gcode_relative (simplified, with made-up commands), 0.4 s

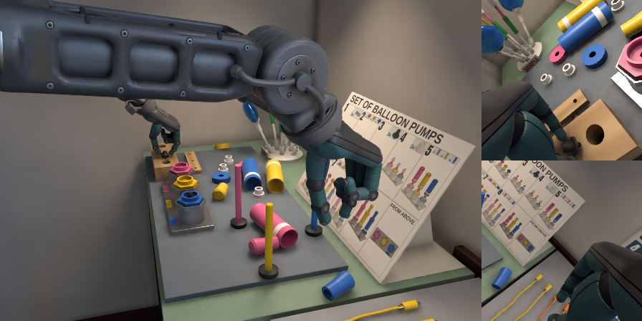R 524 -488 1015, 0 -1 -100, 96 26 0, 8, tips 15 31 124, 15 64 126, 7 43 74, -10 40 66. L 375 258 838, -12 15 -98, -99 0 12, 11, tips 15 -28 124, 15 -65 125, 7 -43 74, -10 -40 66. Base. Camera 282 -913 1285, 25 89 -38, 96 -27 -1

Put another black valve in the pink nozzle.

T1 G91 G1 X0.0 Y0.0 Z0.0 A0.0 B0.0 C0.0 S7.8
T2 G91 G1 X0.1 Y-0.3 Z-0.4 A0.0 B0.0 C0.0 S4.7
T2 M100 (thumb) -0.2 -4.1 0.0
T2 M100 (index) 0.1 5.3 0.0
